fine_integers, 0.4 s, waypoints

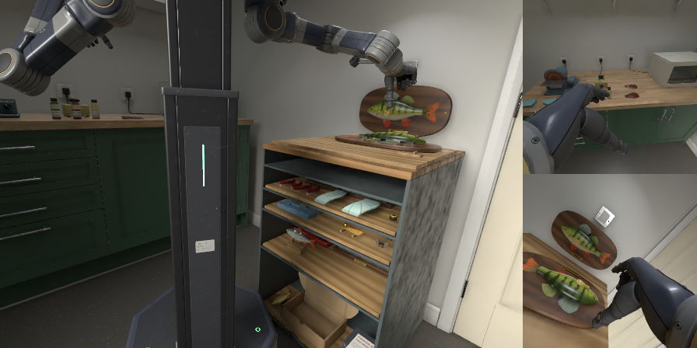R -13 -670 1062, 23 -48 -85, 38 -76 53, 70, tips 15 -12 123, 15 104 124, 7 43 74, -10 40 66, -21 39 60. L 399 319 1209, 51 -39 -76, -77 -61 -21, 96, tips 15 12 123, 21 -106 124, 4 -106 125, -13 -107 122, -28 -104 102. Base. Camera -754 39 1010, 92 -29 -26, -29 -96 4
-1291,-66962,106175,25181,5886,1592,7046,1483,-1189,12307,1501,10392,12428,656,4323,7436,-976,4007,6604,-2097,3875,5985,39893,31852,120884,25201,-13363,10281,9600,1504,1196,12310,2111,-10564,12424,399,-10617,12530,-1256,-10691,12154,-2815,-10436,10223,0,0,0

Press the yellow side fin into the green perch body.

-1864,-65883,106832,24695,5845,1807,7057,1461,-1205,12334,1492,10596,12348,616,4364,7376,-978,4019,6555,-2071,3865,5990,39914,31836,120872,25189,-13354,10287,9600,1501,1195,12310,2111,-10562,12425,399,-10616,12531,-1257,-10691,12154,-2816,-10435,10223,0,0,-3
